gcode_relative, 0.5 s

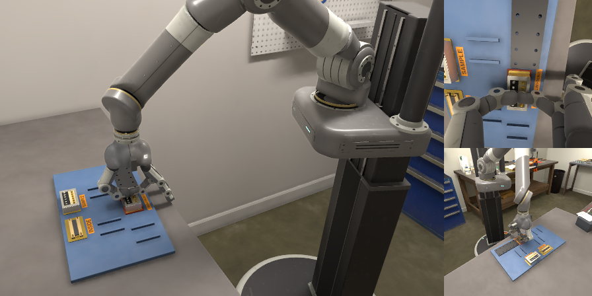R 624 94 909, 4 0 -100, -95 -30 -4, 0, tips 0 -12 151, 30 103 174, 0 6 152, -30 100 174. Base. Camera 514 965 1566, -13 -85 -51, -99 12 4

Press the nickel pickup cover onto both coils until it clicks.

G91 G1 X-0.4 Y0.0 Z32.8 A0.0 B0.0 C0.0 S0.3
M100 (thumb) 0.0 -2.6 -0.4
M100 (index) 0.0 -1.1 0.5
M100 (middle) 0.0 3.5 1.4
M100 (ring) 0.0 -5.1 2.0
